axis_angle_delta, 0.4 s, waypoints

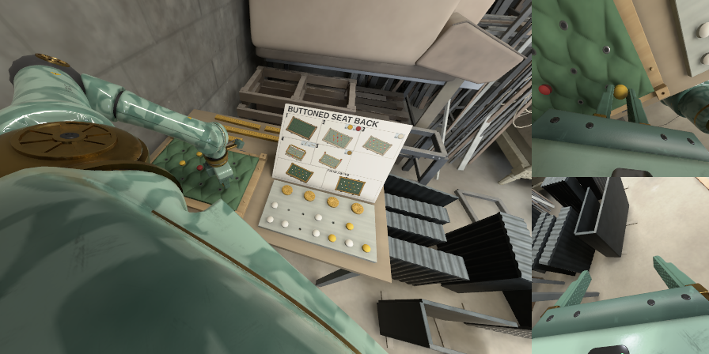R 77 -500 655, 64 -37 -68, -65 -74 -21, 110. L 249 401 951, 0 0 -100, -31 -95 0, 23. Base. Head 43 54. Camera 85 50 1481, 43 40 -81, 68 -73 0

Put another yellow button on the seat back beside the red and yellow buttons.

right position: 0.0 0.0 0.0
left position: -6.5 13.5 0.0; rotation: 0.85 0.52 0.13 0.3; gripper: 0.0
base: 0.0 0.0 0.0
